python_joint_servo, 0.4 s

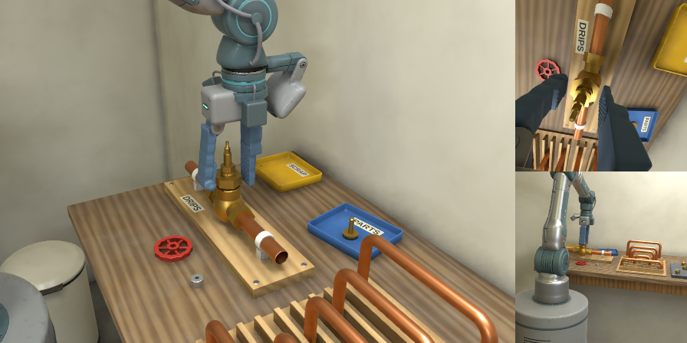R joints 6 11 109 0 60 86, 489 -50 94, 0 0 -100, 100 -5 0, 53. Torso joints 38. Camera 164 -662 458, 44 77 -46, 87 -49 0
arm.servo_j([0.110, 0.188, 1.903, 0.003, 1.051, 1.510])
arm.gripper.move(0.053)
torso.move(0.038)

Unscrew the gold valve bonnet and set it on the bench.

arm.servo_j([0.148, 0.162, 1.939, 0.000, 1.036, 2.402])
